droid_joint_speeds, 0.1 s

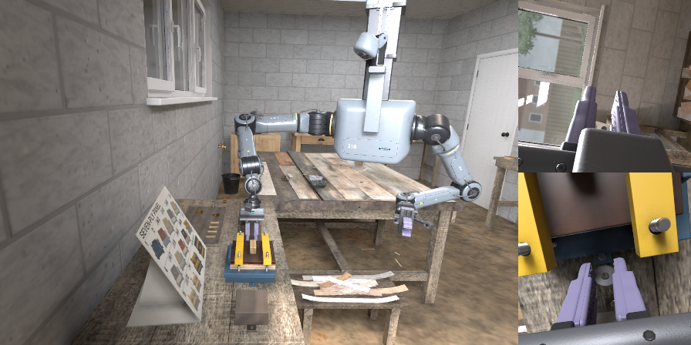R joints 89 67 -118 103 -46 -9 -83, 475 -381 53, 24 11 -96, 42 -91 0, 21. L joints -29 35 -54 127 61 8 -86, 326 172 139, 100 -1 -1, -1 -1 -100, 20. Torso joints 441. Base. Camera 1501 65 597, -90 -37 -24, -39 92 3

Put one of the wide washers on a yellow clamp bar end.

[0.50, -0.37, 0.23, -0.46, -1.05, 0.70, -0.29, 1.00, 0.01, 0.00, 0.01, 0.00, -0.01, -0.01, 0.00, 0.79, 0.000, 0.000, 0.000, 0.00]
